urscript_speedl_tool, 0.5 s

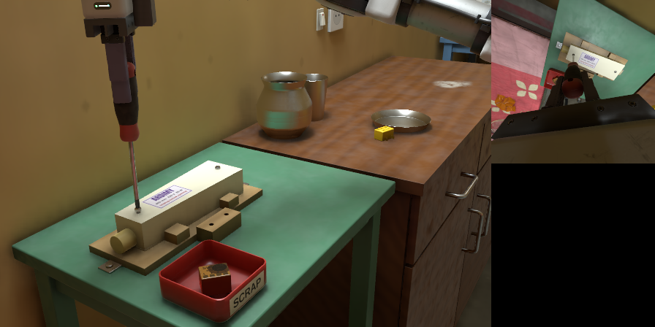R -156 165 648, 0 100 0, 0 0 100, 31. Base. Camera 1179, -1 39 92, 100 3 0

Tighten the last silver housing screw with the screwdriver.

speedl(in_tool([-0.001, -0.007, 0.014, 0.01, 0.00, 1.02]), a=5)
rq_move(205)
set_base([0.000, 0.000, 0.000])
